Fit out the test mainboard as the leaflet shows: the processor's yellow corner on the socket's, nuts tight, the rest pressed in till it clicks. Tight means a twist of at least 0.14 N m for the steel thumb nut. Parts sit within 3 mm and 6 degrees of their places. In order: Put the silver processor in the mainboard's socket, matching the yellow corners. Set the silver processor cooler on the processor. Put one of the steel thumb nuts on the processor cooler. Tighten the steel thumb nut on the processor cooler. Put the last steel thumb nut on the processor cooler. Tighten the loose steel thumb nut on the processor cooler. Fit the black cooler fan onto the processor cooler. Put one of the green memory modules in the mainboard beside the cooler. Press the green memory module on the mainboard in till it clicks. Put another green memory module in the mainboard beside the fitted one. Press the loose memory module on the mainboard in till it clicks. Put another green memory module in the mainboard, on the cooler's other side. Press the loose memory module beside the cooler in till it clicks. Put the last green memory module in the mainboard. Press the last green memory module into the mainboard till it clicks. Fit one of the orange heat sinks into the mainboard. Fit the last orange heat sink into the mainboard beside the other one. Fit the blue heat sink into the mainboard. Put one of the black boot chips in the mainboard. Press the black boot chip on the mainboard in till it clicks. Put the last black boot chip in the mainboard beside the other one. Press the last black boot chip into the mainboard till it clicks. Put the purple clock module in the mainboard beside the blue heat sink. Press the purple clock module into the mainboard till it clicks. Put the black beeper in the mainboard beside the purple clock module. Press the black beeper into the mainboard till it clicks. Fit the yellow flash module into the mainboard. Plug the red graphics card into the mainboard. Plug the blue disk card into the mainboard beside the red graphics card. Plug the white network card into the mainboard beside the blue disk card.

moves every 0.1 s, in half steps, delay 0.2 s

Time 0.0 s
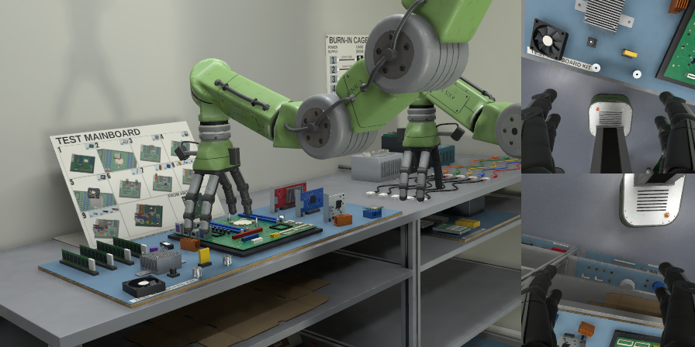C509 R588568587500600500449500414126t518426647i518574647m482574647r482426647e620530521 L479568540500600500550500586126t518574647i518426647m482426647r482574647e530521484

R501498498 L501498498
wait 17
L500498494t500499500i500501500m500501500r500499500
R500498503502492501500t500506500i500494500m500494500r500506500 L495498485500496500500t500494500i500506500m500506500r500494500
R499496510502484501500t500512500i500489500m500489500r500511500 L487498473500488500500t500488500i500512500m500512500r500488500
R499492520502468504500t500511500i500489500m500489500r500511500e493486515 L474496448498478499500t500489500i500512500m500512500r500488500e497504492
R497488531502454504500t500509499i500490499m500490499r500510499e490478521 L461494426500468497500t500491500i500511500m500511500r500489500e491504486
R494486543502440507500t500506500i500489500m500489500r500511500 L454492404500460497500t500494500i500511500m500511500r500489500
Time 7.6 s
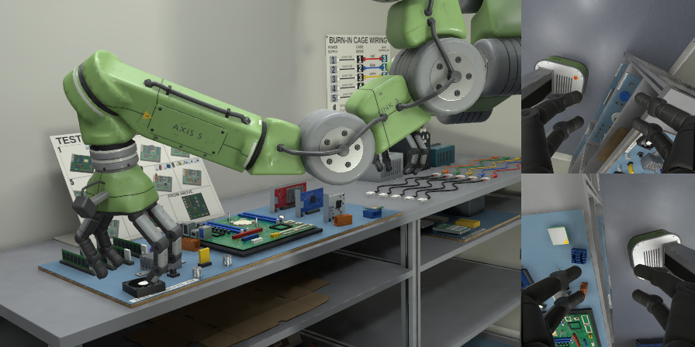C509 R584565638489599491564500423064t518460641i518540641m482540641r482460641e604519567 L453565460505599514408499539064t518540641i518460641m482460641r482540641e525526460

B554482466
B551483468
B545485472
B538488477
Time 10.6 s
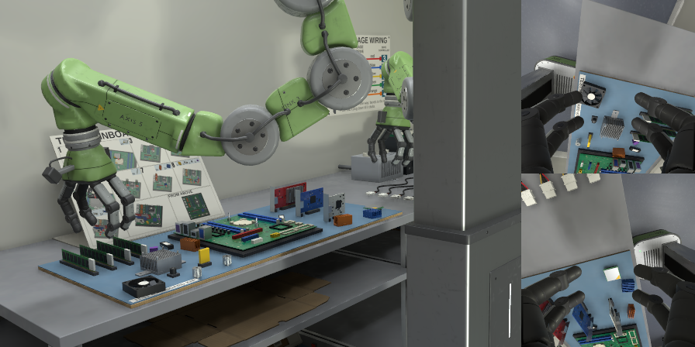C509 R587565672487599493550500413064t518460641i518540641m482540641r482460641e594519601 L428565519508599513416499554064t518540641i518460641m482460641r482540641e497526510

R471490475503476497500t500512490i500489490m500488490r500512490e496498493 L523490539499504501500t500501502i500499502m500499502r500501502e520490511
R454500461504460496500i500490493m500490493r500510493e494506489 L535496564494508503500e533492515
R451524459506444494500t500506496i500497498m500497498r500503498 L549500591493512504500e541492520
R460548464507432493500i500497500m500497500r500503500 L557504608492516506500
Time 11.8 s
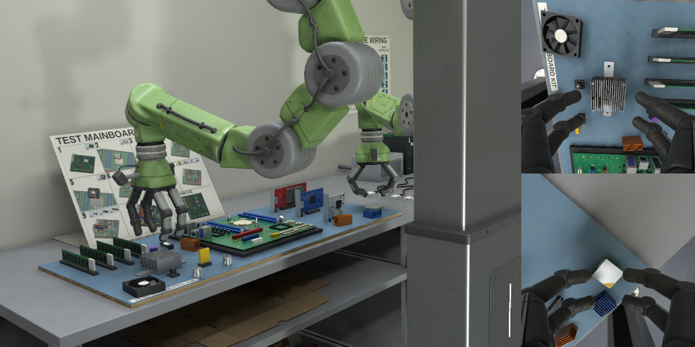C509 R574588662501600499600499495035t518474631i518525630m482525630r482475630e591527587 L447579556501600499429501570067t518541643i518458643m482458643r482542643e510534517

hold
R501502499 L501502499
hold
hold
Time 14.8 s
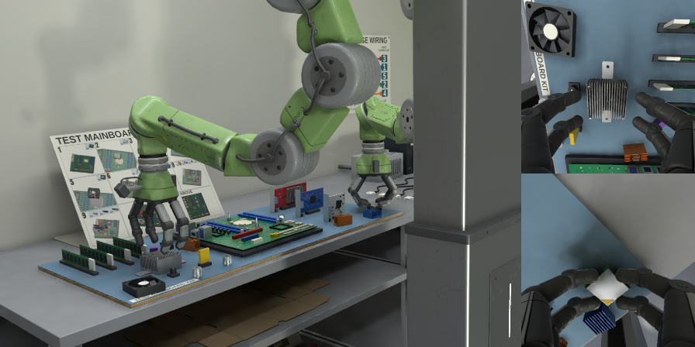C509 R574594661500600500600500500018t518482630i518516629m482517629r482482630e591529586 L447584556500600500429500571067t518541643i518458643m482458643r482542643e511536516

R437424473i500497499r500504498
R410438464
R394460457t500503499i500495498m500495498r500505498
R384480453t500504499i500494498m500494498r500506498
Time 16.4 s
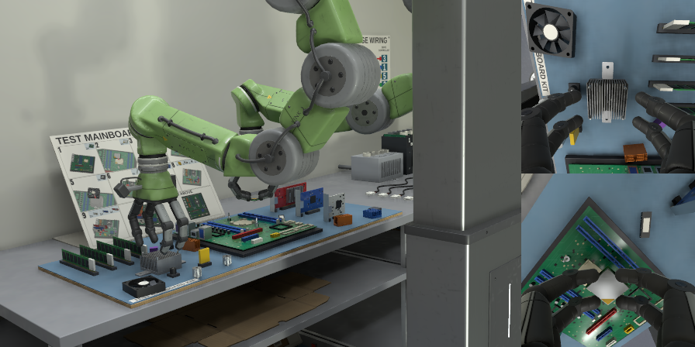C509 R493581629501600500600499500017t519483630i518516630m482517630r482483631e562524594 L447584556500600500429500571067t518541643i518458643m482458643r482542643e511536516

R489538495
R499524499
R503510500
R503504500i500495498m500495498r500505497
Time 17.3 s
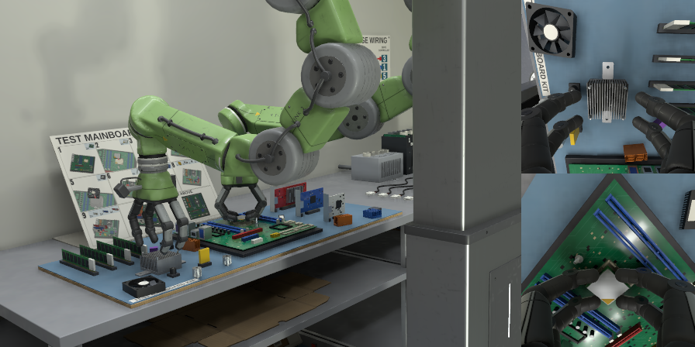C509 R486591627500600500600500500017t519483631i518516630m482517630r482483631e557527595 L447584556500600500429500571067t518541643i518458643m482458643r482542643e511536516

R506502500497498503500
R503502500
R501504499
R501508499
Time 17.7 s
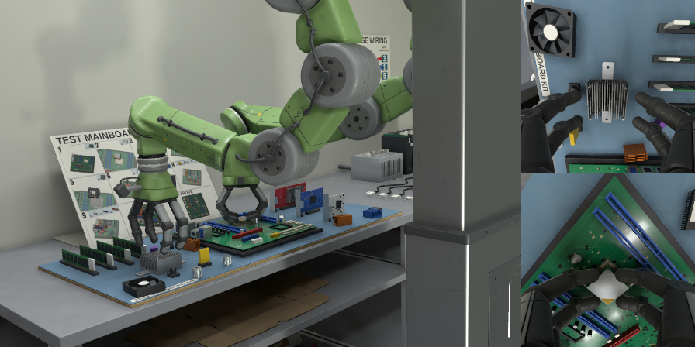C509 R487592626499600499600501501017t519483631i518516630m482517630r482483631e558528595 L447584556500600500429500571067t518541643i518458643m482458643r482542643e511536516

R503508500
R503506500
hold
Rm500494498r500506498
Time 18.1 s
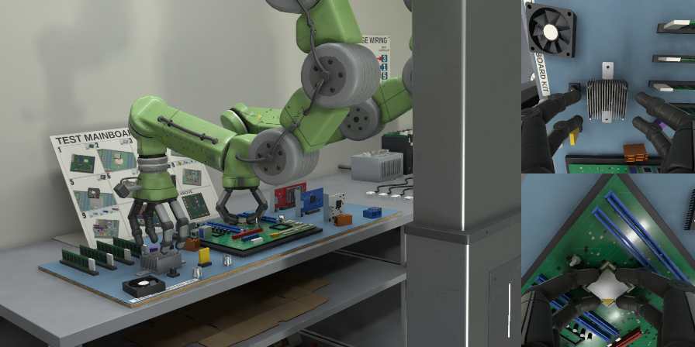C509 R487593626499600498600501501017t519483630i518516630m482517630r482483631e558528595 L447584556500600500429500571067t518541643i518458643m482458643r482542643e511536516

Rt500504498i500494498r500507497
Ri500493497m500493497
R503498500
hold
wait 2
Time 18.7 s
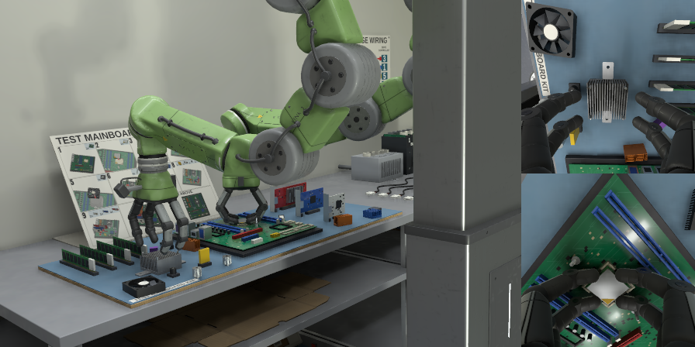C509 R487593626499600499600501501017t519483630i518516630m482517630r482483631e558528595 L447584556500600500429500571067t518541643i518458643m482458643r482542643e511536516

R501500499 L504510498
R501502499t500502498i500496498m500495497r500505497 L504524498
Rt500498500i500502500m500501499r500499499 L504530498
Rt500494501i500507501m500506500r500494500 L503528500
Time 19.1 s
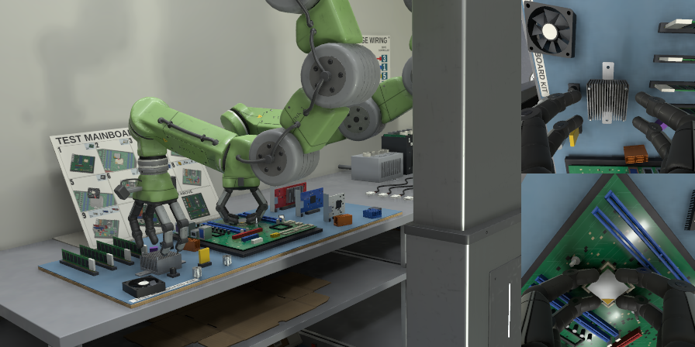C509 R487593626499600499600501501017t519483630i518516630m482517630r482483631e558528595 L447586556500600500429500571067t518541643i518458643m482458643r482542643e511536516

R503500500t500493501i500508501m500508500r500493500 L501518501
Rt500493501i500509501m500508501r500493500 L500510500
R504500498t500495501i500507501r500497500
R504498498t500496501i500506501m500501501
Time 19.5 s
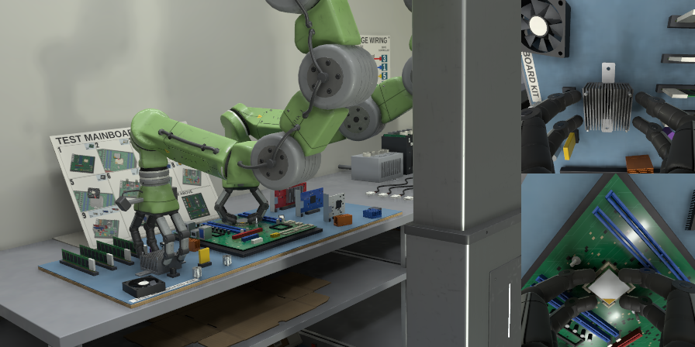C509 R487593627499600499600502501027t519478630i518521630m482522630r482478630e557528595 L447591556500600500429500571067t518541643i518458643m482458643r482542643e512538516

R503488500t499500500
R503474500t500502499i500502500
R501460499i500498500
R501452499i500497500
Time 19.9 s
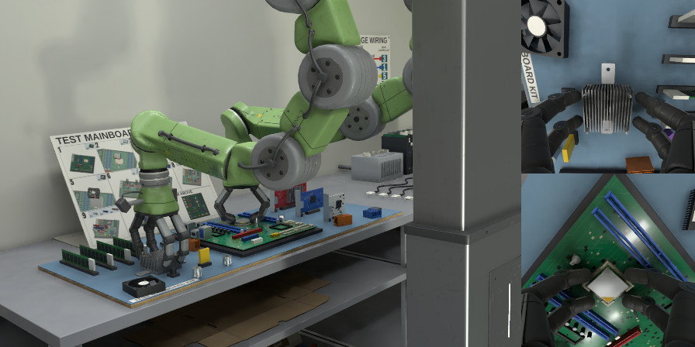C509 R487592627499600499600501501037t518474631i518527631m482524631r482476630e558528595 L447591556500600500429500571067t518541643i518458643m482458643r482542643e512538516

R501454499
R503462500
R503478500
hold
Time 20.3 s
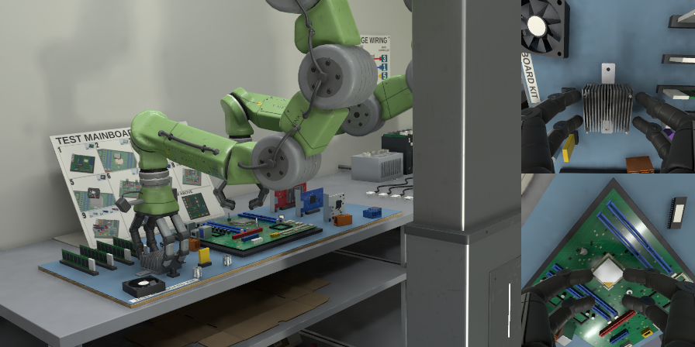C509 R487583626498600499600502501032t519476630i518524631m482524631r482476630e558525594 L447591556500600500429500571067t518541643i518458643m482458643r482542643e512538516

hold
hold
Rt500498502i500502502m500502501r500498502
Rt500489510i500512511m500512510r500488511
Rt500473517i500530517m500530517r500470517
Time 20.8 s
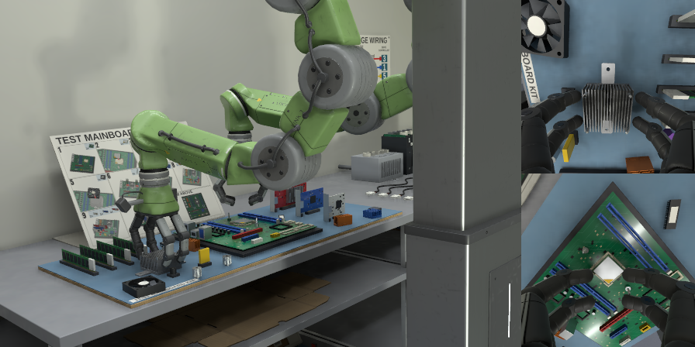C509 R487581626499600499600501501032t519476630i518524631m482524631r482476630e558524595 L447591556500600500429500571067t518541643i518458643m482458643r482542643e512538516

Rt500458514i500538514m500538514r500463514
Ri500532506m500533506r500468506
Rt500478499i500522499m500522499r500478499
Rt500490498
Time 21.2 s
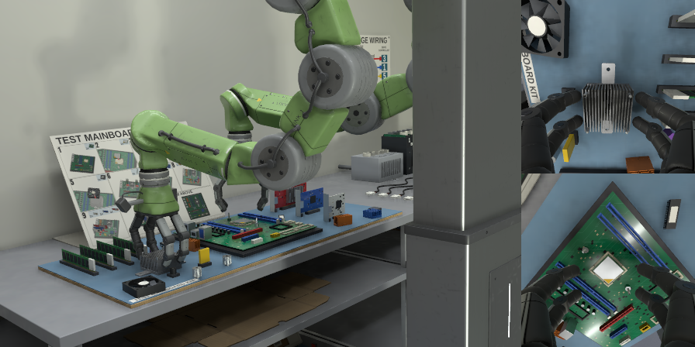C509 R487581626499600498600501501087t519449647i518552647m482552647r482448647e558524595 L447591556500600500429500571067t518541643i518458643m482458643r482542643e512538516

Rt500495499
Rr500498500
hold
Rt500509500i500494500m500494500r500507500 Lt500496494i500505493m500505493r500495493
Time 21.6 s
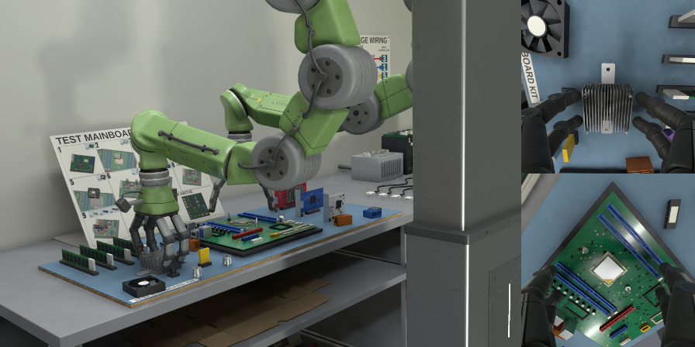C509 R487581626499600498600501501126t519426647i518574647m482573646r482426646e558524595 L447591556500600500429500571067t518541643i518458643m482458643r482542643e512538516

Rt500512500i500489500m500488500r500512500 Lt500494492
Rt500511500i500488500m500488500r500511500 Li500504493m500504493r500496493
Rt500508500i500489500m500489500r500511500 Lt500497496i500499501m500499501r500499498
Rt500506500i500489500m500489500r500511500 Lt500496503i500508500m500508500r500492500
Rt500505500i500489500m500488500r500511500 Lt500492503i500517497m500517497r500484498
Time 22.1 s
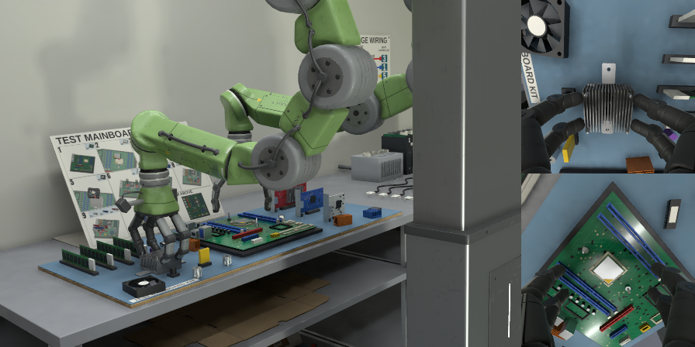C509 R487581626499600498600501501107t519438647i518562647m482561647r482438647e558525595 L447591556500600500429500571058t518537636i518463637m482463637r482537636e512538516

Rt500505500i500489500m500489500r500511500 Lt500487501i500525493m500524493r500478495
Rt500507500i500489500m500488500r500511500 Lt500486498i500523493
Rt500508500i500489500m500488500r500511500 Li500521494m500521494r500478494
Rt500508500i500489500m500490500r500511500 Lm500520494
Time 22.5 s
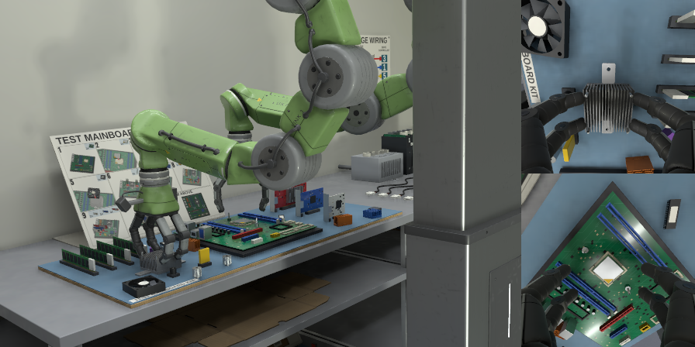C509 R487581626499600498600501501087t519445647i518549647m482548647r482451647e558524595 L447591556500600500429500571054t518536640i518465638m482465638r482536637e512538516

Rt500508500i500495500m500495500r500505500
Rt500509500i500495500m500497500r500505500
Rt500509500
Rt500500499i500495499m500495499r500505499
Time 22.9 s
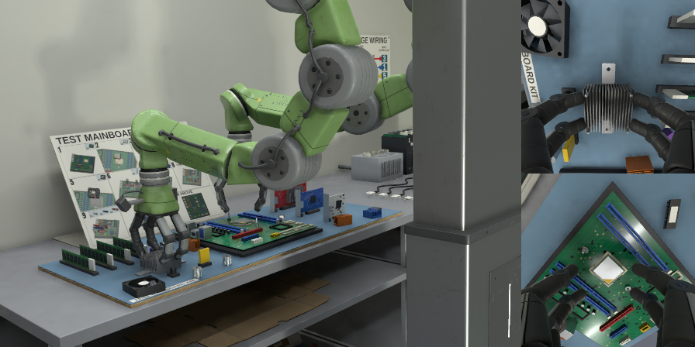C509 R487581626499600498600501501067t519456647i518538647m482538647r482462647e558524595 L447591556500600500429500571054t518535640i518465638m482465638r482535637e512538516

Rt500506499i500487498m500487498r500513498
Rt500502500i500498500m500498500r500502500
R501492501500502500500t500509499i500493499m500493499r500507499
R503480500500504500500t500501500i500507501m500507501r500493501
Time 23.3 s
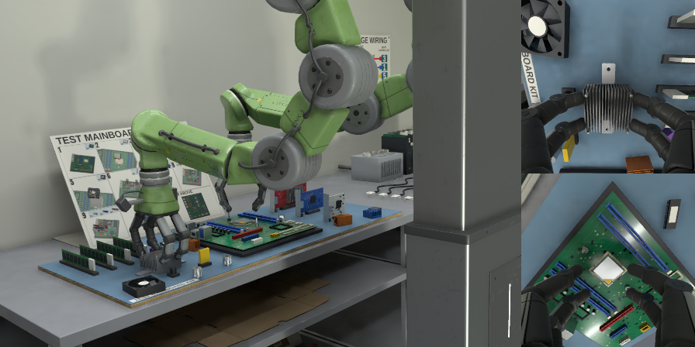C509 R487581626499600498600501501051t519462646i518530646m482530646r482470646e558524595 L447591556500600500429500571054t518535640i518465638m482465638r482535637e512538516

R511464508500518500500 L503496500500498500500
R527450521500536500500 L503490500
R546450536500556500500 L506474503500494500500
R562460548500572500500t500499500 L507452510500488500500
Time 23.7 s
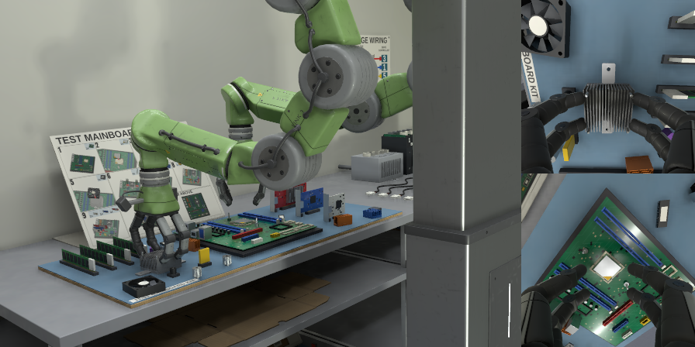C509 R488576628498600499600502492053t519465646i518534647m482534647r482466647e558523595 L447591556500600500429500570054t518535640i518465638m482465638r482535637e512538515

R572474555500582497500 L519438529500476500500
R570486554500586497500 L535434559500460500500
R566492552500586497500 L550444587500446500500
R562498551500586497500 L560462605500434500500
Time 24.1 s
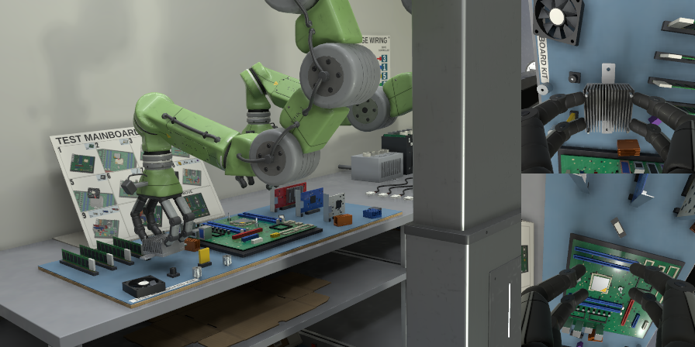C509 R500569637498600500583502444055t519464646i518536647m482536647r482464647e564523596 L449581560500600500420500561054t518535640i518465638m482465638r482535638e512536516

R560500550499586499500 L565482615500426497500t500485496i500520495m500520495r500478493
R558500547499586499500 L565492615501422499500
R559500545500586497500 L566496616501418499500
R559498545500584497500 L567498615501418499500e493496565
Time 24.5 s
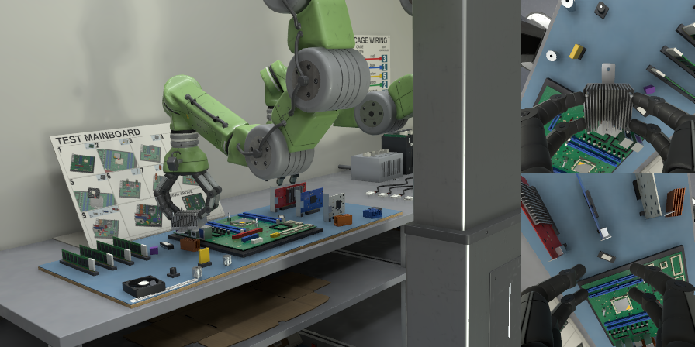C509 R513568648498600500534501406056t519464646i518536647m482536647r482464647e569526598 L461575582500600499401500517054t518535640i518465638m482465638r482535637e509535524

R563500547500584497500 L567498615501422499500
R562498548500584500500 L567498612503426500500
R565498551500584500500 L563502608503436500500
R569498555499584499500 L556508598503448500500
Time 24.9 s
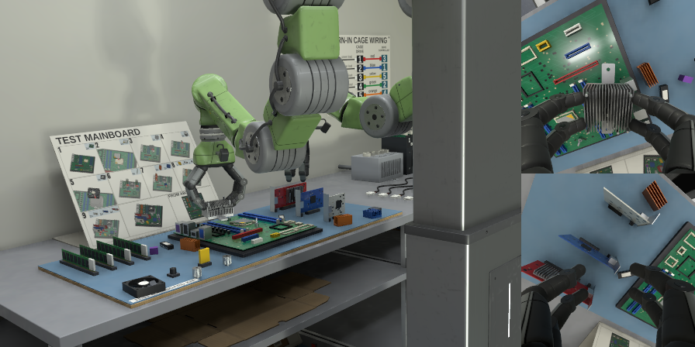C509 R525569658500600500474500403056t519464646i518536647m482536647r482464647e573528601 L475575606500600499408500461054t518535640i518465638m482465638r482535637e507534538

R569500555499580499500 L545514577503462500500
R568500554501570499500 L529518550503476500500
R557498544501552499500 L516518527503486500500
R542498529501534499500 L506514508
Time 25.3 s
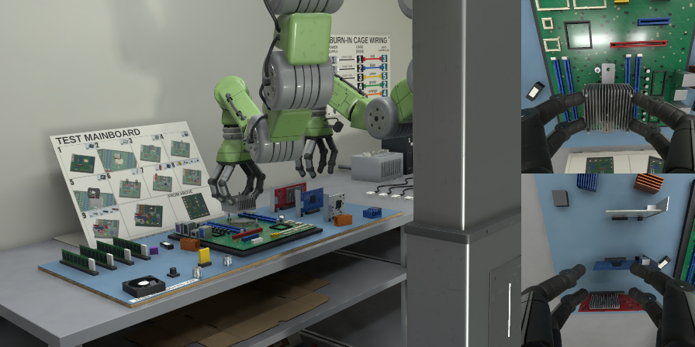C509 R539569670499600499425499434056t519464646i518536647m482536647r482464647e576529606 L486577624500600499427499432054t518535640i518465638m482465638r482535637e508532552

R523502514501518499500 L500508497
R510506504 Lt500485495m500520496
R501504499500500500500
L500498497501500499500
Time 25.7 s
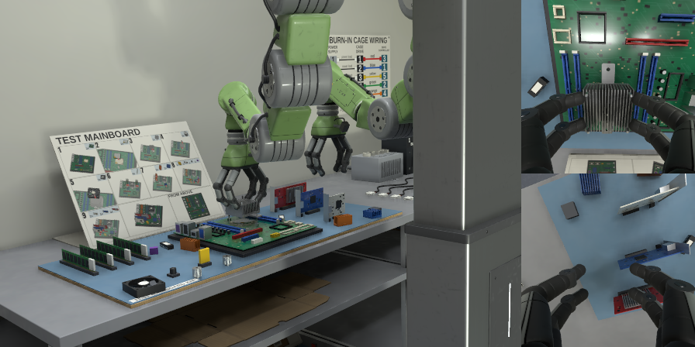C509 R547569676500600500412500453056t519464646i518536647m482536647r482464647e578530609 L487580627500600499429499429054t518535640i518465638m482465638r482535637e509532554

R500500497
hold
hold
hold
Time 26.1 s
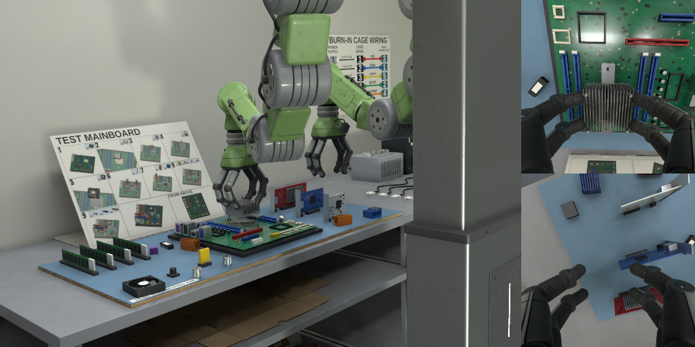C509 R547570676500600500412500452056t519464646i518536647m482536647r482464647e578530609 L487580627500600500429500429054t518535640i518465638m482465639r482535638e508532554

hold
R498496496 L498496496
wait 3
L498500496499500501500
L497500497499500504500
L499500499
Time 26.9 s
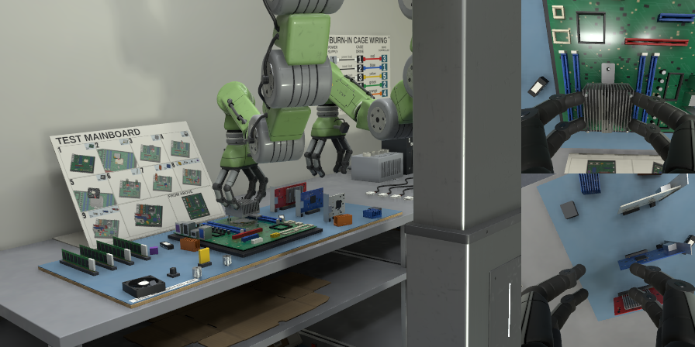C509 R546570676500600500412500452056t519464646i518536647m482536647r482464647e578530609 L487580627500600500429500429054t518535640i518465638m482465639r482535638e508533554

L501500499
L500504497
L500506497
L500506497
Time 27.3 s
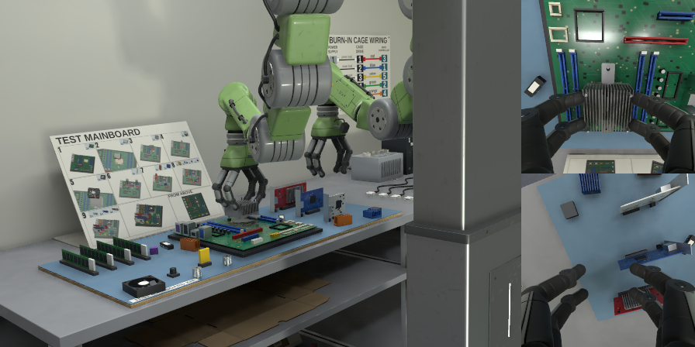C509 R546570676500600500412500452056t519464646i518536647m482536647r482464647e578530609 L486581627499600499429498429054t518535640i518465638m482465639r482535638e509532554

L500504497
L500502497
hold
hold
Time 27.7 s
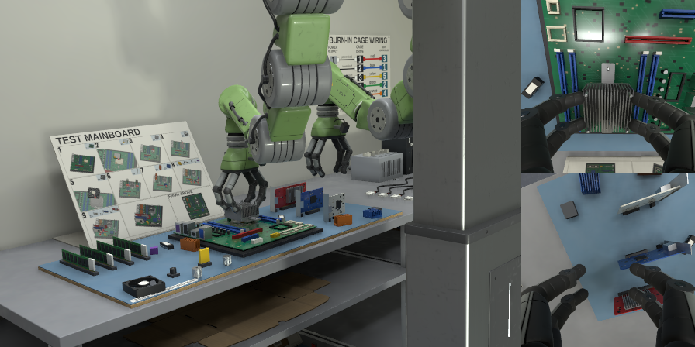C509 R546570676500600500412500452056t519464646i518536647m482536647r482464647e578530609 L486582627499600499429498429054t518535640i518465638m482465639r482535638e509533554

hold
L500502497
L500506497
L500508497
L500506497
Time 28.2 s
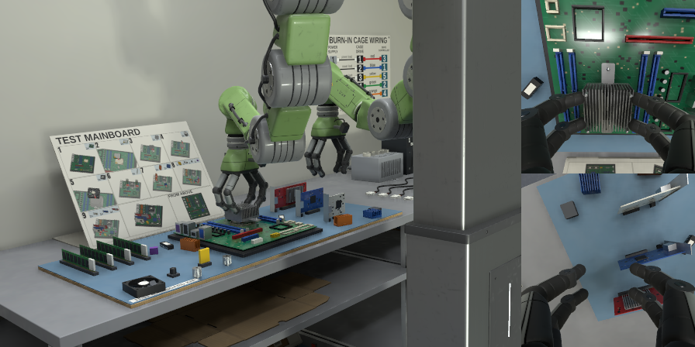C509 R546570676500600500412500452056t519464646i518536647m482536647r482464647e578530609 L486583627499600499429498429054t518535640i518465638m482465639r482535638e509533554

L500504497t500485495i500520496r500478492
L500502497
hold
hold
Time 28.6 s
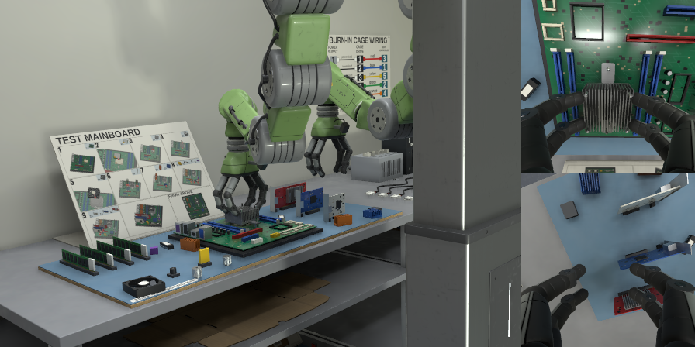C509 R546570676500600500412500452056t519464646i518536647m482536647r482464647e578530609 L486585627499600499429498429054t518534640i518464639m482464639r482534637e509533554

R500498497 Li500522495
hold
L500498497
hold
hold
hold
L500498497
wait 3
Lt500486495i500521495r500480493
L500500497t500493498i500510498m500510498r500490497
Lt500500501i500500501m500500501r500500501
L500502497t500501502i500499502m500499502r500501502
Lt500501502i500499503m500499503r500501503
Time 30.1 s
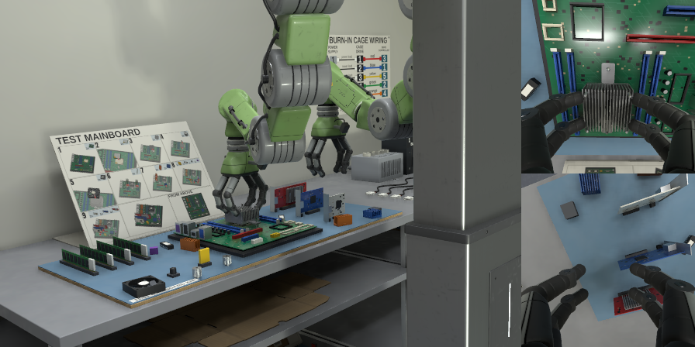C509 R546570676500600500412500452056t519464646i518536647m482536647r482464647e578530609 L486585627499600499429499429055t518535640i518464639m482464639r482535637e509533554

Lt500500503i500499504m500499504r500501504
Lt500501504i500498505m500498505r500502505
L501498496r500501503
Li500501500m500500501
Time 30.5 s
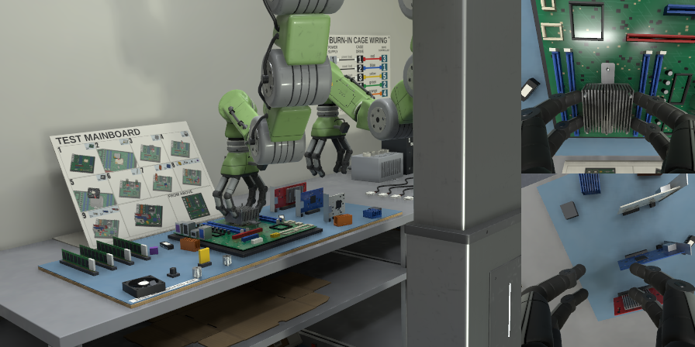C509 R546570676500600500412500452056t519464646i518536647m482536647r482464647e578530609 L486585627499600499429498429060t518537643i518461643m482461643r482537641e509533554

Lt500503501i500500499m500500499r500501501
L500498497t500503500r500502501
Lt500503499i500498500m500498499r500503501
L500496497t500502498r500502500
L500490497i500498500
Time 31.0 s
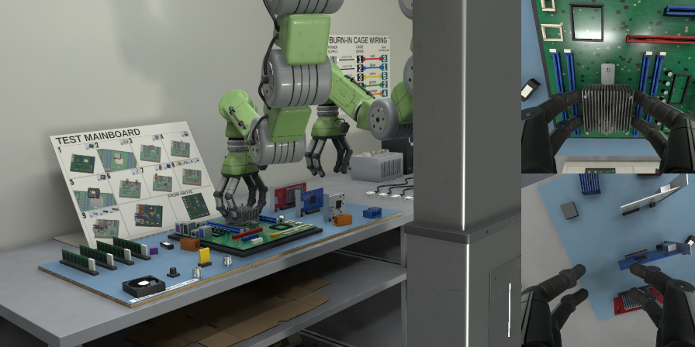C509 R546570676500600500412500452056t519464646i518536647m482536647r482464647e578530609 L486585626498600499429498429063t518539646i518460644m482460645r482539644e509533553

L500484497
L500478497t500501500r500501500
L500470497
L500468497
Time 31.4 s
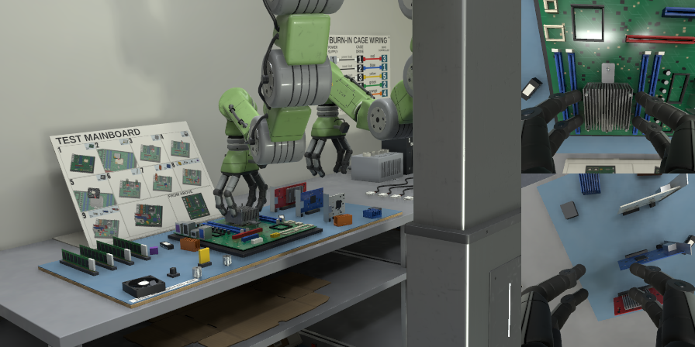C509 R546570676500600500412500452056t519464646i518536647m482536647r482464647e578530609 L486583627499600500429499429067t518541644i518459644m482459644r482541644e509533553

L500472497
L500482497
hold
L500496497
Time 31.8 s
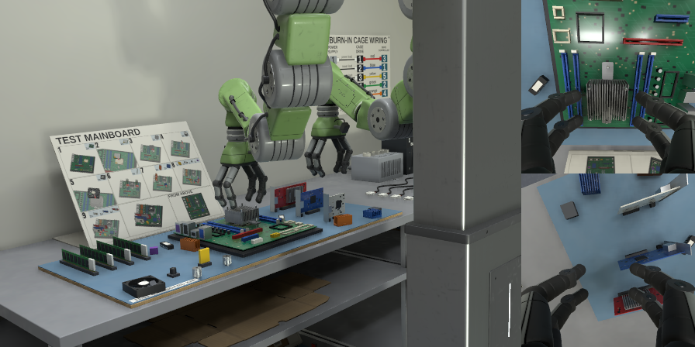C509 R546570676500600500412500452056t519464646i518536647m482536647r482464647e578530609 L486578626498600500429499429068t518542644i518458644m482458644r482542644e509532554

hold
Lt500499499i500500499m500500499r500500499
L500496494500502500500t500495494i500506492m500506492r500494492
L498490487500504500500t500490489i500511487m500511487r500489487
